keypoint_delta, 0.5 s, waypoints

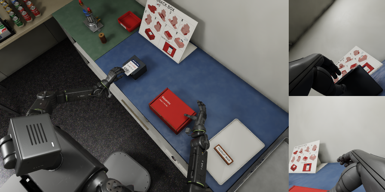R 138 993 390, -43 44 79, 73 -34 59, 81, tips 13 -11 103, 18 89 104, 4 89 106, -10 90 102, -24 88 86. L -270 1053 681, 67 47 58, -35 88 -31, 22, tips 13 -21 105, 17 -55 105, 4 -56 105, -11 -56 102, -23 -62 92. Base. Camera 1979, -11 90 43, 99 12 0

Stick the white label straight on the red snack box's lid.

R500500500t500500500i500500500m500500500r500500500l500500500 L512501510506485506493517495t500491500i500510500m500510500r500510500l500509500 B500500500
